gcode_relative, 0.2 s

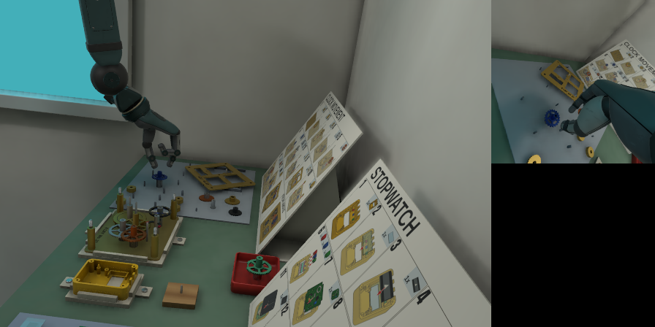R 582 -36 876, 4 0 -100, 99 -10 4, 10, tips 15 29 125, 15 65 126, 6 44 74. Base. Camera 257 -950 1230, 49 80 -33, 87 -49 10

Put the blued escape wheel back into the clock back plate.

G91 G1 X0.1 Y-0.2 Z-0.4 A-0.2 B0.1 C-0.1 S9.6
